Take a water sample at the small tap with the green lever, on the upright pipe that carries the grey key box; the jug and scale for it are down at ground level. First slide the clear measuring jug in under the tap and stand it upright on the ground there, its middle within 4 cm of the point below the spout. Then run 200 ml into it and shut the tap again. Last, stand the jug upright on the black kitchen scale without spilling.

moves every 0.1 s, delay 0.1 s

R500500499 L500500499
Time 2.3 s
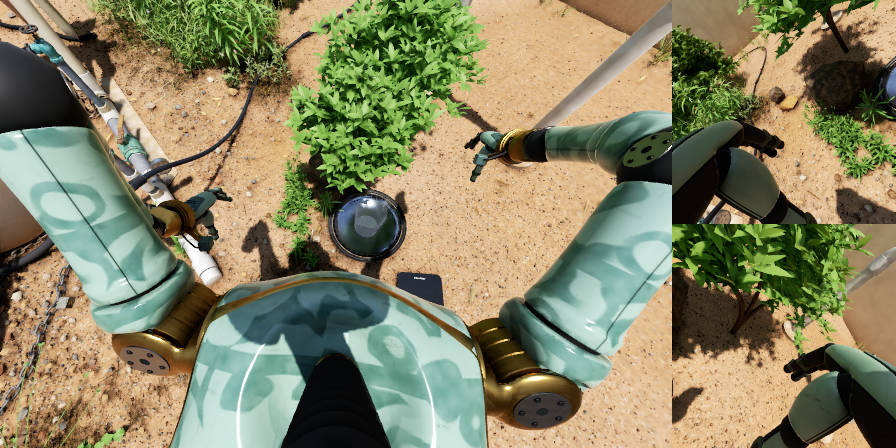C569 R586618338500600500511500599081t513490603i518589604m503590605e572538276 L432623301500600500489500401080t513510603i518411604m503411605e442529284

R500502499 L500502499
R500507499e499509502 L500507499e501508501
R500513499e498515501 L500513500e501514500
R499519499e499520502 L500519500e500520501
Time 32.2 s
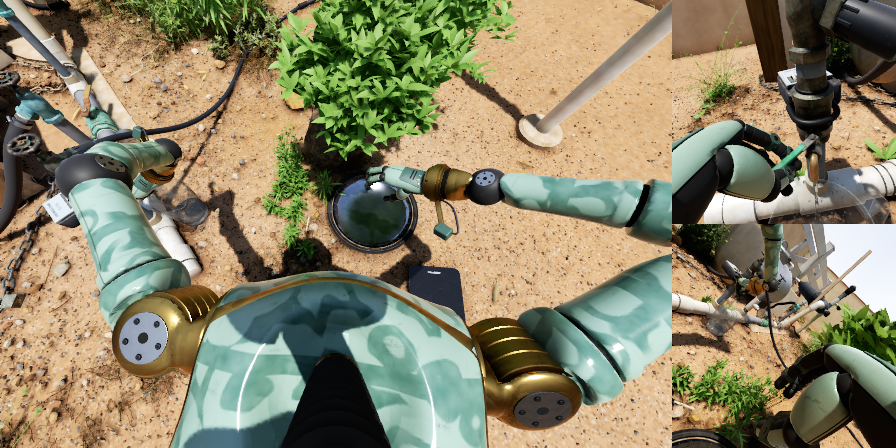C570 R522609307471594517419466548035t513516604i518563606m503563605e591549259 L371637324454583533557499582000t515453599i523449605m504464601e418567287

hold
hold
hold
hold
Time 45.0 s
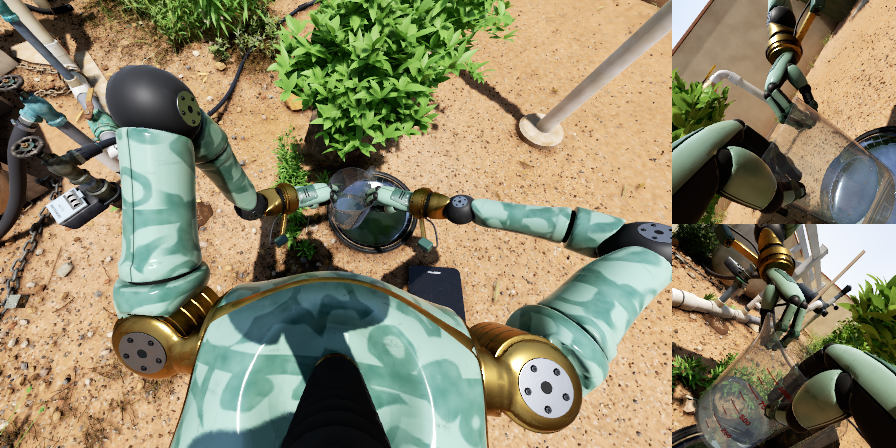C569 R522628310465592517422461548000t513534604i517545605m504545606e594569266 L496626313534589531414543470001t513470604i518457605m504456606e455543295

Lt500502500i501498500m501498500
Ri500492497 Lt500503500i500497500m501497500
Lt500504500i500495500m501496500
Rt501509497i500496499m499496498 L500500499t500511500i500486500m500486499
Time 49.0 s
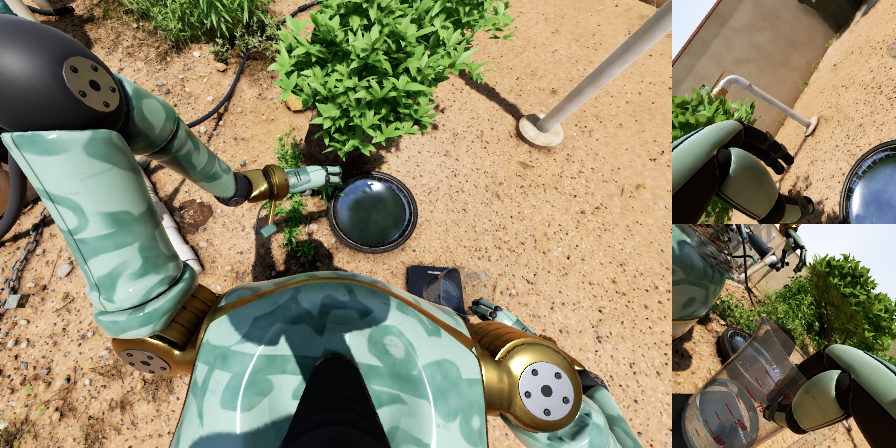C569 R587652249475589537450455574000t513532604i518544605m504544606e585585194 L496608312534589531415543471035t513484604i518437606m503437605e452528283

R504517499
R503513500
R502508500
R500506500
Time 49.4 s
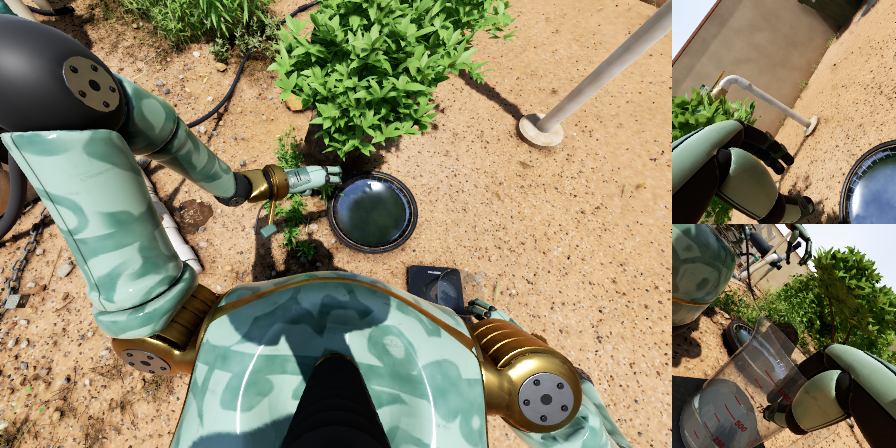C569 R589658249475589537450455574000t513532604i518544605m504544606e586590197 L495608312534589531415543471035t513484604i518437606m503437605e452527283

R500505500
R500503499
hold
hold
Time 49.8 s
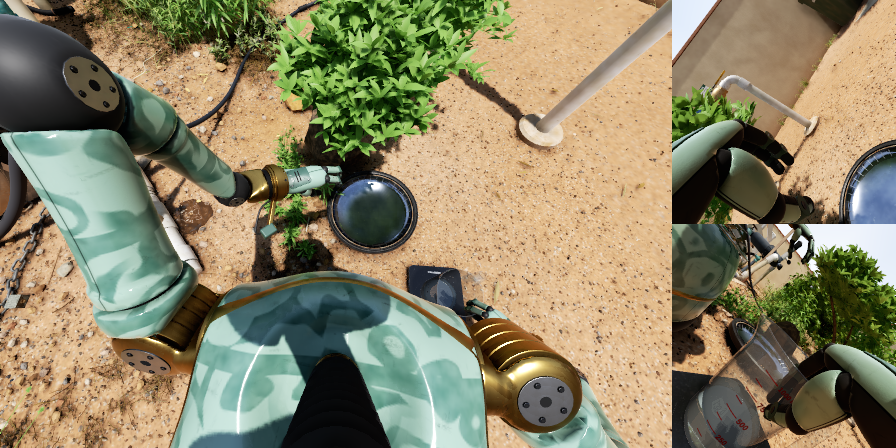C569 R589660249475589538449455574000t513532604i518544605m504545606e586591197 L496608312534589531415543471035t513484604i518437606m503437605e452528283

hold
R500499500t501505498i500498499m500497498
Rt500499500i500499500m500499500
Rt500498500i500502500m500501500
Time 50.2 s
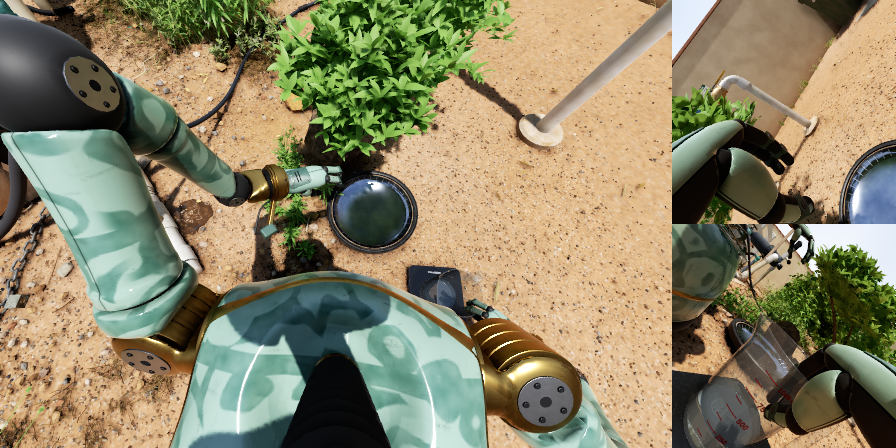C569 R589660249475589538450455574001t512531604i518544605m504545606e586591197 L496608312534589531415543471035t513484604i518437606m503437605e452528283

Rt500498500i500503500m500503500
R500499500t501497500i500505500m500504500
Rt501493500i500509500m500511499
Rt500485500i500516500m500515499
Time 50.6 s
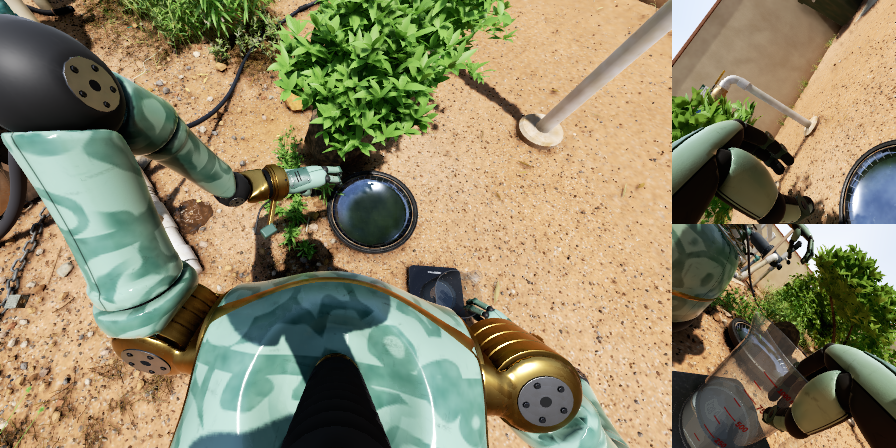C569 R589660249475589538450455574010t513527604i518549605m504551606e586591197 L496608312534589531415543471035t513484604i518437606m503437605e452528283

R500498499t500488500m500513499
R499490499
R499481500
R500474500
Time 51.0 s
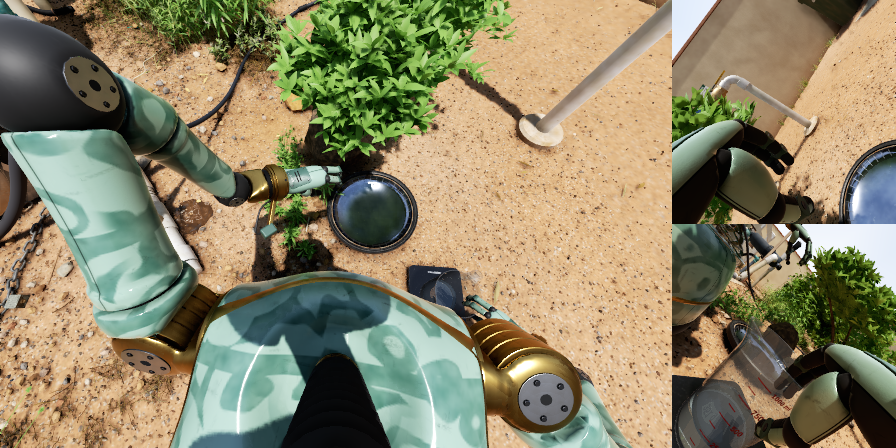C569 R589655249475589537450455574035t513516604i518563605m504563605e586588195 L496608312534589531415543471035t513484604i518437606m503437605e452528283

R501469498
R506470491
R511474484
R514477480
